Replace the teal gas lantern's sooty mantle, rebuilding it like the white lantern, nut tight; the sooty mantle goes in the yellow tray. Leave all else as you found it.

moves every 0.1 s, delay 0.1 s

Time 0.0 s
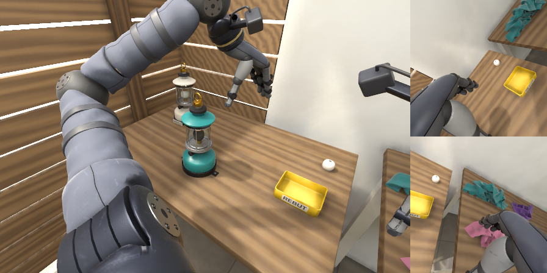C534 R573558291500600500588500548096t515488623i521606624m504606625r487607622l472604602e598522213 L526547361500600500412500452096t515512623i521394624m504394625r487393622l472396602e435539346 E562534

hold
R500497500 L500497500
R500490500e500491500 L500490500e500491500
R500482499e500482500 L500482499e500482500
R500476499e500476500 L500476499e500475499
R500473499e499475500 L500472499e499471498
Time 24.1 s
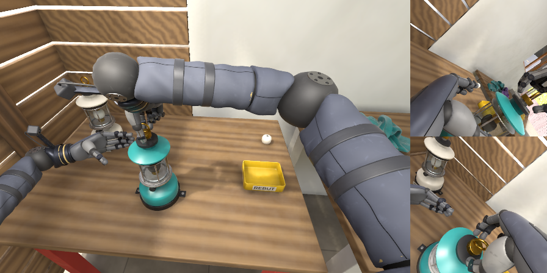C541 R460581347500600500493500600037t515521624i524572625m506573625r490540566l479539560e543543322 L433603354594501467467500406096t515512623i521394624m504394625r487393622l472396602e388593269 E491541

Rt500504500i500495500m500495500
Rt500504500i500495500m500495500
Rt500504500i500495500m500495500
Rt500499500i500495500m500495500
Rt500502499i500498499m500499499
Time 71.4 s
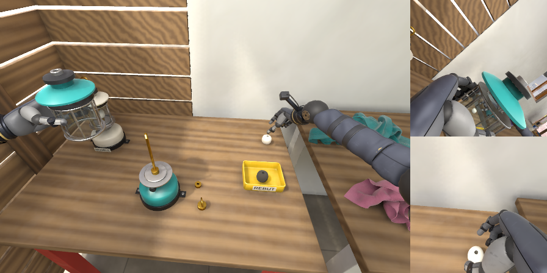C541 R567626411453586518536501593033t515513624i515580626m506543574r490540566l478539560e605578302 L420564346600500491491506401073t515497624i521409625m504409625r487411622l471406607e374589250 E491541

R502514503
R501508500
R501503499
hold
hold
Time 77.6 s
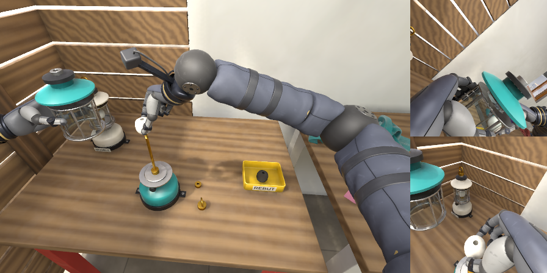C541 R461574347452586486471500596023t515520624i515571625m507544567r490542559l478541553e568559323 L420564346600500490490506401073t515497624i521409625m504409625r487411622l472407608e374589250 E491541

R500501500
R500503500
R500504500
R500504499
R501504499
R501503499 Lr500506500l501499500
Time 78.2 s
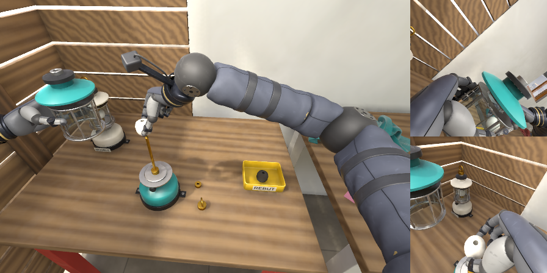C541 R461576347452586486471500596023t515520624i515571625m507544567r490542559l478541553e568560322 L420564346600500491491506401073t515497624i521409625m504409625r487411622l472407608e374589250 E491541

R501502500
hold
Ll500502501
hold
Ll499500500
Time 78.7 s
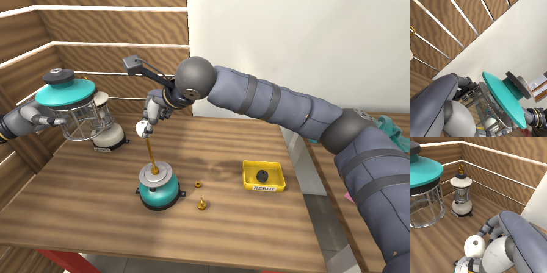C541 R461577347452586486471500596023t515520624i515571625m507544567r490542559l478541553e569561322 L420564346600500491491506401073t515497624i521409625m504409625r487411622l473407608e374589250 E491541

hold
R500500499 Ll500501500
R500505499
R500513499
R501524499 Lt503454491i499527498l500501500
R501534499
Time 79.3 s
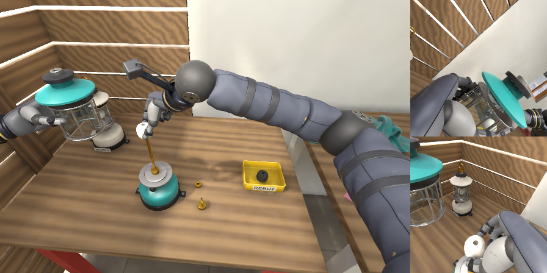C541 R461579347452586486471500596023t515520624i515571625m507544567r490542559l478541553e569562322 L420564346600500490490506401073t516497624i521409626m504409625r487411622l473408608e374589250 E491541

R501539499
R500539500
R500540499e503519495
R500539499e503517495
R501532499
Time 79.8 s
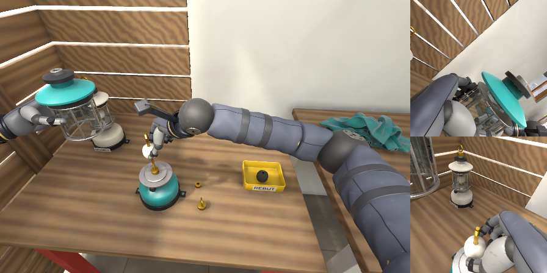C541 R461599347452586485471500596023t515520624i515571625m507544567r490542559l478541553e571574320 L420564346600500491490506401073t516497624i520409625m504410625r487411622l473409609e374589250 E491541

R501525500
R501516500
R501510499
R500505499
Rt500507499 Lt502454491l500499500
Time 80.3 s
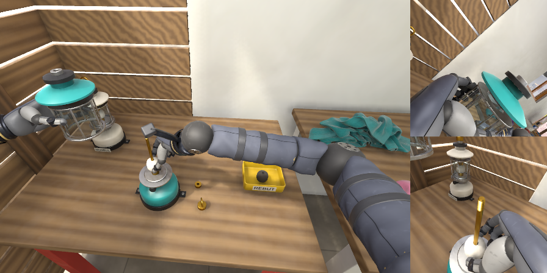C541 R461612347452586486471500596023t515520624i515571625m507544567r490542559l478541553e572580318 L420564346600500491491506401073t516497624i520409625m504410625r487411622l473409609e374589250 E491541

hold
hold
hold
Rt500505499i501496499
Rt500501500i500499500
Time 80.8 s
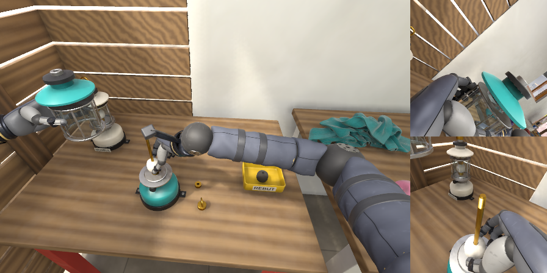C541 R461612347452586486471500596023t515520624i515571625m507544567r490542559l478541553e571580318 L420564346600500490490506401073t515497624i520409625m504409625r487411622l472407608e374589250 E491541

Rt500499500i500501500 Li501526499l500499500
Rt500497500i500502500
Rt500496500i500503500
Rt500495500i500506500m500500501r500500501l500500501 Ll500499499
Rt500496500i500506500m500499504r500500502l500500502
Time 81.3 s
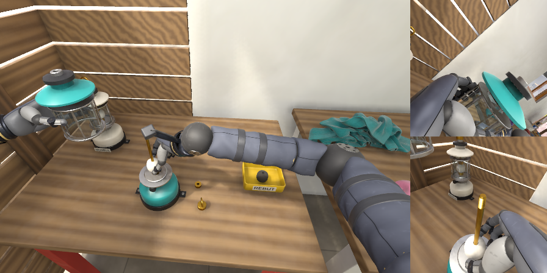C541 R461612347452586486471500596028t515516624i515575625m507544567r490542559l478541553e571580318 L420564346600500490490506401073t514497624i521409625m504409625r487411622l473406607e374589250 E491541

Rm500499505l500500503 Ll500505502
Rm500500505r500500502l500500503 Ll500508503
Rr500500502 Ll500506502
R502499500m500500502r500500502l500500502 Ll500502501
R507499501r500500502
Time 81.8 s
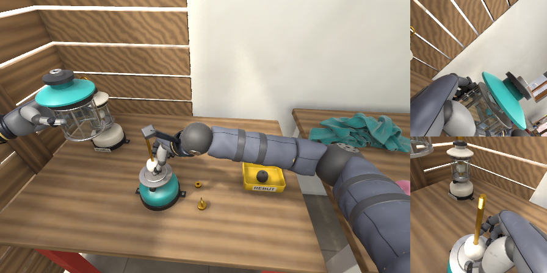C541 R461612347452586486471500596034t515513624i515580625m507544573r490542562l478541557e571580318 L420564346600500490490506401073t514497624i521409626m504409625r487411622l472409608e374589250 E491541

R514497503r500500502
R523495506l501499501 Lt504454491l501500500
R530492508r500499501
R537491510r500499501e532490492
R539495510l500499501e533490490
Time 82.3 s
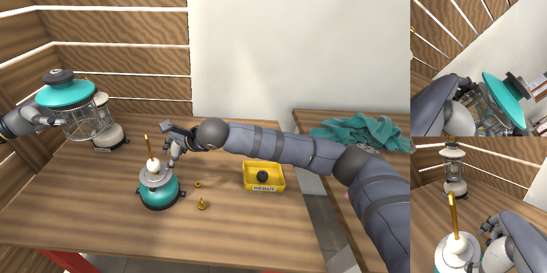C541 R472610350452586486471500596033t515513624i515580625m507543574r490541565l478540559e579579316 L420564346600500491491506401073t514497624i521409626m504409625r487411622l473407608e374589250 E491541

R537504509m500500501r500499501e530495488
R532515506 Lt505454491l499500500
R528528504l501500500
R524537503
R520543502
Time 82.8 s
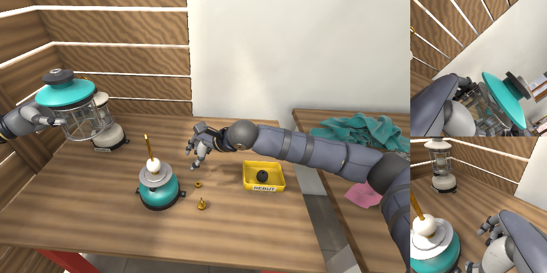C541 R489617354452586486471500596033t515513624i515580625m507543575r490540566l479539560e595578310 L420564346600500491491506401073t515497624i521409626m504409625r487411622l472407608e374589250 E491541

R514545501
R508543500e501515493
R503538500
R500526500
R500516499
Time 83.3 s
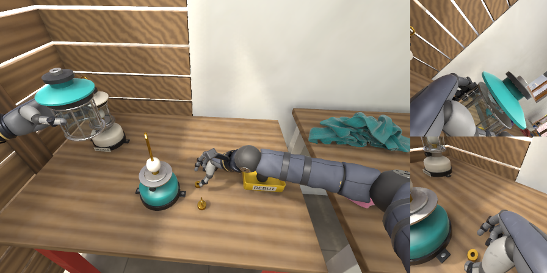C541 R494639355452586485471500596033t515513624i515580625m507543575r490540566l479539560e598586304 L420564346600500491491506401073t515497624i521409626m504409625r487411622l472407608e374589250 E491541

hold
hold
R500499500
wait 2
R500505499t500502500i500498500
R499511498t500505500i500495500
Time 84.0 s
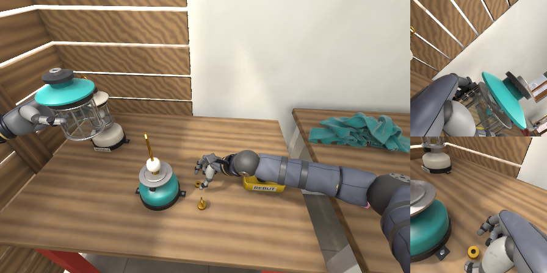C541 R494642355452586486471500596033t515513624i515580625m507543575r490540566l479539560e597588304 L420564346600500491491506401073t515497624i521409626m504409625r487411622l472407608e374589250 E491541

R499514498t500505500
R500513499t500505500i500495500
R500509499t500504500i500495500
Rt500504500
R500501499i500497499m500500499
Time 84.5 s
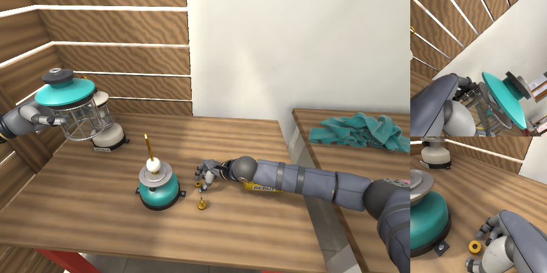C541 R494647355452586486471500596024t515519624i515573625m507543575r490540566l479539560e596591303 L420564346600500491491506401073t515497624i521409626m504409625r487411622l472407608e374589250 E491541

Rt500506499i500495499m500500497r500500497l500500498
Rt500506499i500495499l500500497
Rm500500497r500500497
Rt499499500i500504501m500500502r500500502l500500502
Rt499503500i500499501r500500503 Lt506454491i499527498l501500500
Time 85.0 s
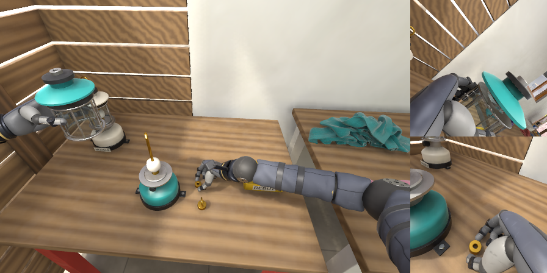C541 R494648354452586485471500596016t516524624i515567624m507543571r490540563l479539557e596591303 L420564346600500490490506401073t515497624i521409626m504409625r487411622l472407608e374589250 E491541

hold
hold
Rt499503500i500495500 Lt504454491r501506500l500499500
Rt499503500
Rt499503501i500495500
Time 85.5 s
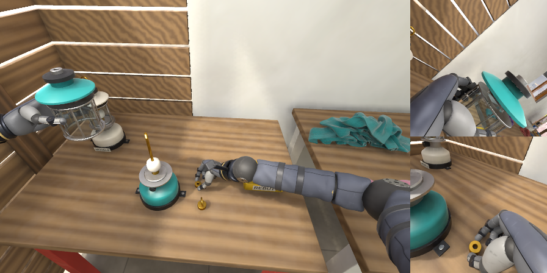C541 R494647355452586486471500596012t516527624i516565626m507543574r490540566l479539560e596591303 L420564346600500490490506401073t516497624i520409625m504409625r487411622l473407608e374589250 E491541

Rt499503500i500494500
Rt499500500i500498500
Rt500504498i501495498m500500499l500500499
Rt500509497i501491496m500500497r500500497l501500497
R500499499t500511498i501491497
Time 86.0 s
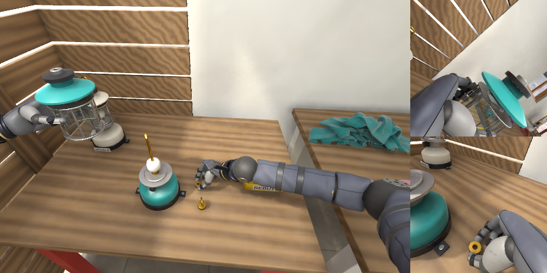C541 R494647355452586486471500596010t516528624i516562625m507544573r490540565l478539559e596591303 L420564346600500491491506401073t516497624i520409625m504409625r487411622l473407608e374589250 E491541

R500493500t500510498m500500497r500500497l501501497
R500484500t500508498i501493498m500500497r500500497l501500497 Lt503454491l499499500
R501472500t500504499i500496499m500500497l500500498
R500461499t500503499m500500497r500501497l500501498e505481506
R498452499e504476509 Lt502454491i500526498l500502501
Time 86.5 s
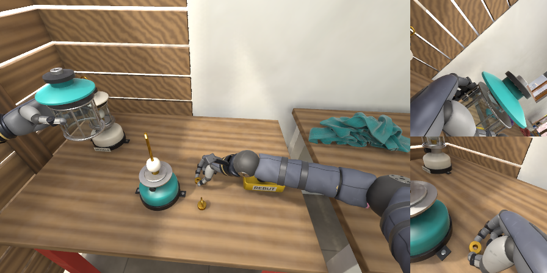C541 R494641354452586486471500596009t515529624i515562625m507544569r490540561l479539555e597589303 L420564346600500490490506401073t516497624i520409625m504409625r487411622l472406608e374589250 E491541

R494446498i501496499r499501499l500501500
R491444497 Lt503454491l500499500
R489444497r500500501 Ll500501500
R489445497
R488445497e490475513
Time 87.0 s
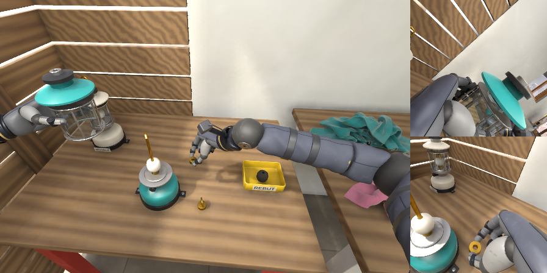C541 R490611354452587486471500596010t515528624i516562625m507544567r490541560l479541554e597577308 L420564346600500490490506401073t515497624i520409625m504409625r487411622l472408608e374589250 E491541

R488444497m500500501e489473513
R488445496t501504499e486472513
R488448496e485473512
R484455496
R478466494
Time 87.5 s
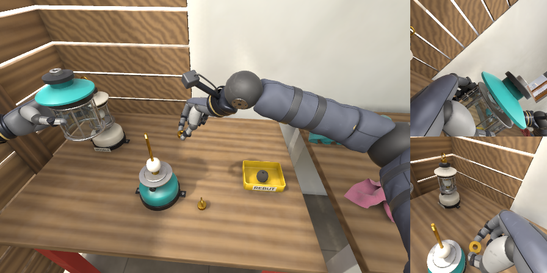C541 R483583352452587486471500596010t515528624i516562625m507544568r490541560l479541554e591563315 L420564346600500490490506401073t515497624i520409625m504409625r487411622l472408608e374589250 E491541

R469477492 Lt504454491l499500500
R461489491
R460497491
R468501492
R480504494
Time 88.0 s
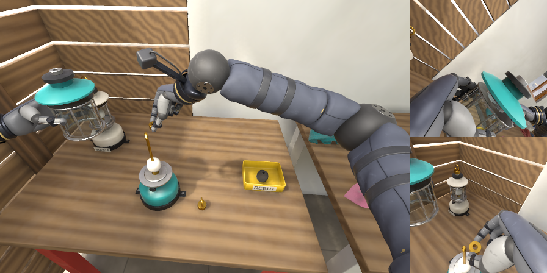C541 R465575348452587485471500596010t516528624i516562625m507544568r490541560l479541554e575558321 L421564346600500490490506401073t515497624i520409625m504409625r487411622l472409608e374589250 E491541

R491507496
R498507499
R500504499
hold
hold
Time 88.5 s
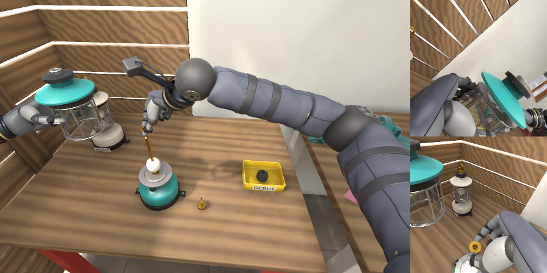C541 R461578347452586486471500596010t516528624i516562625m507544568r490541560l479541554e569559322 L420564346600500491491506401073t515497624i520409625m504409625r487411622l472409608e374589250 E491541

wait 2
R500500500
R500500501
R500502501
R501503500e500497500
R501504499
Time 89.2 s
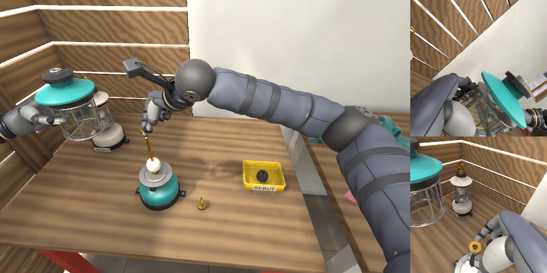C541 R461578347452586486471500596010t516528624i516562625m507544568r490541560l479541554e569559322 L420564346600500491491506401073t515497624i520409625m504409625r487411622l472408608e374589250 E491541

R501503499
hold
hold
hold
R500505499
R500512499
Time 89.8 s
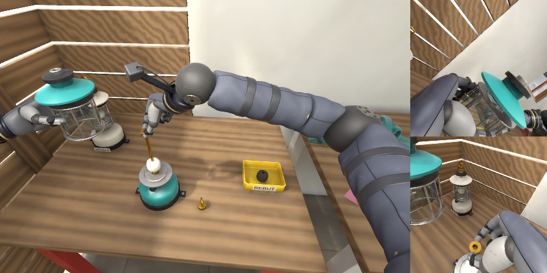C541 R461580347452586486471500596010t516528624i516562625m507544568r490541560l479541554e570559322 L420564346600500490491506401073t515497624i520409625m504409625r487411622l472408608e374589250 E491541

R500523499
R501532500
R501537500 Lt502454491i501526498
R501536499
R501531499
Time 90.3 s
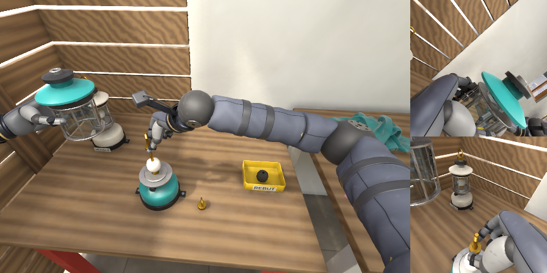C541 R461595347452586485471500596010t516528624i516562625m507544568r490541560l479541554e571567321 L420564346600500491491506401073t515497624i521409625m504409625r487411622l472408608e374589250 E491541

R500523500e501508498
R500515500e501503499
R501509499e500504499
R501505499
hold
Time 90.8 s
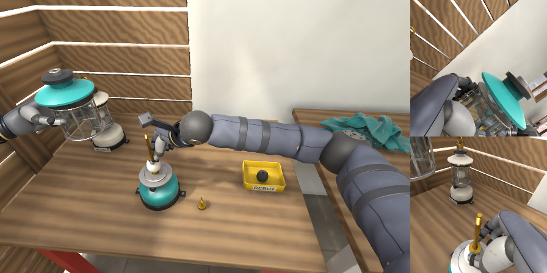C541 R461605347452587486471500596010t516528624i516562625m507544568r490541560l479541554e572573320 L420564346600500491491506401073t514497624i521409625m504409625r488411622l472408608e374589250 E491541

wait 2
Rt501503500i500499500 Lt504453492i500526499r500506500
Rt501494502i500511502m499498510
Rt500483503i502521503m498506534r500500502l500499501
Rt499469501i506535500m497537553l500500502
Rt499468497i504525498m497556543l500500502
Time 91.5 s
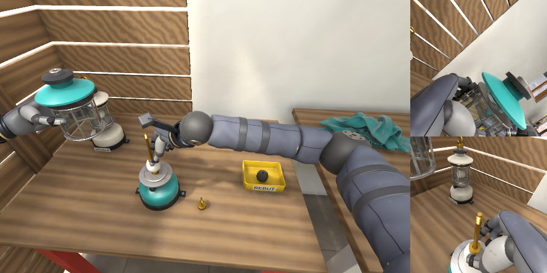C541 R461605347452586486471500596021t516521626i516574628m506541582r490541561l479540555e572573320 L420564346600500490490506401073t514497624i521409625m504410626r487411622l472408608e374589250 E491541

Rt499477496i506520496m501548520r500500502l500500502
Rt500489497m503524503 Lt505453491
Rm503514500r500500502l500500502
Rr500500502
Rt500503501i500497501m500496500r500499502l501499502
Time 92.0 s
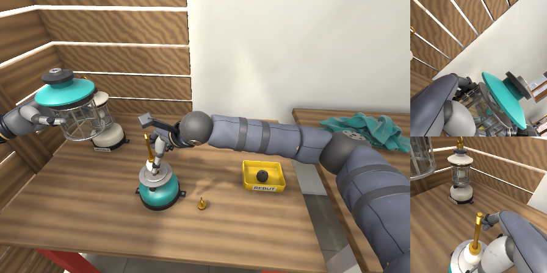C541 R461605347452586486471500596096t515489623i524605624m506601626r490541564l478540557e572573320 L420564346600500490490506401073t515497624i521409626m504410626r487411622l472408608e374589250 E491541

R506499501t500511501i500489501m500489499
R514497503t500515501i500489501m500489500
R525494506t500512500i500490500m500488500
R534491509t500510500i500490500m500488500
R539490510501499500500t500513500i500490500m500488500 L505498499
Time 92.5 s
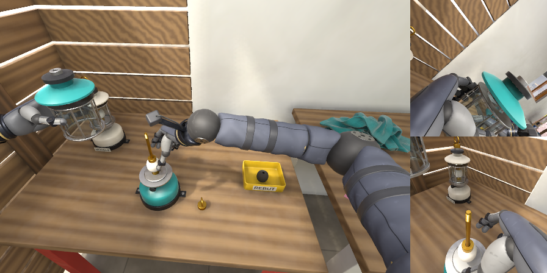C541 R466604349452587486471500596075t515503625i524593626m506591626r490540566l479539559e577572319 L420564346600500490490506401073t515497624i521409626m504410626r487411622l472408608e374589250 E491541

R539492509501497499500t500513500i500490500m500489500 L511498499
R530497504502493498500i500490500m500495500e526492490 L522499499
R520503498504489497500t500502500i500496500m500496500e519493492 L532499500
R512509493505485496500t500498500m500499500 L543499500
R508512491506483495500t500503499i500498499m500496499 L550498499
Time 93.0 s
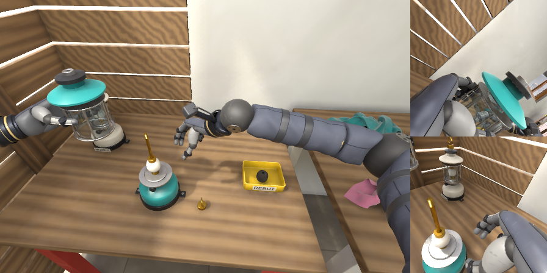C541 R483602352456588485462497593045t515517625i524578626m506577626r490540566l479539559e591569314 L429564346600500490490506401073t515497624i521409626m504410626r487411622l472408608e375590250 E491541

R507513490506483495500t500501500m500499500 L551498499l500499500
R507513489506483495500t500503500i500497500m500498500 L546498499500500500500
R506514489506482495500t500501500i500499500m500501500 L537501499
R506513489507482495500 L527504499t505453491l500498499e503500507
R506513489507482495500 L517511500l500502501
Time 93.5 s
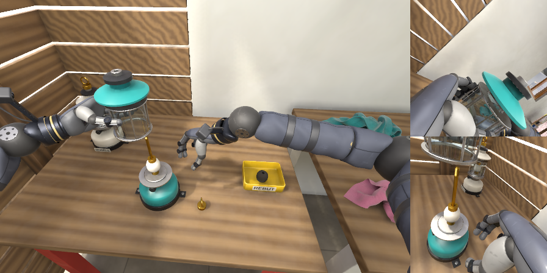C541 R487609347469593483435493575041t515519624i524575625m506574625r490540566l479539559e595569312 L453564346600500490490506401073t515497624i521409626m504409626r487411622l472407608e378593255 E491541

R506513489506482495500t500499500 L509519499l501507502
R506513489506483495500 L504530499
R506513489507483495500 L501538499l500502501
R506513488507482495500e502499499 L500539499
R507514488506482495500e501497500 L500535500
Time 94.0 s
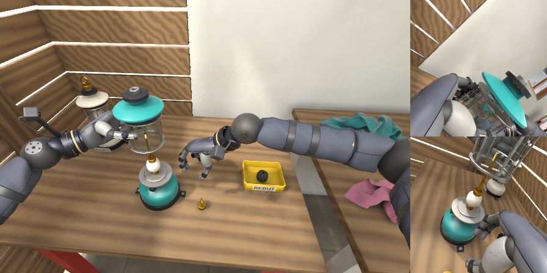C541 R491616341483598487414492550042t515518624i524575625m506575625r490540566l479539559e597570311 L458577346600500490490506401073t516497624i521409626m504410626r487411622l472409609e382599254 E491541

R507513489506483495500 L500525500
R507513489506483495500 L501516499t503453491l501500500
R506513488506482495500 L500506499
R506514488506483495500 L500501499
R505518491505486496500
